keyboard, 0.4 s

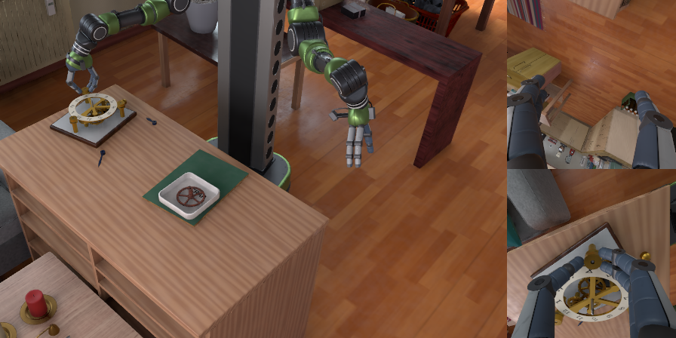R -560 1190 1733, 1 100 0, 85 -1 53, 21, tips 0 -20 146, 12 19 147, -12 19 147. L 348 1016 1205, 15 88 -45, 49 33 81, 126, tips 0 75 145, 12 -74 147, -12 -74 147. Base. Camera 2073, 3 67 74, 100 -4 0

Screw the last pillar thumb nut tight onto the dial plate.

R> f1 s1 x20 thumb 0 18 -7 index 0 -14 -5 middle 0 -13 -5
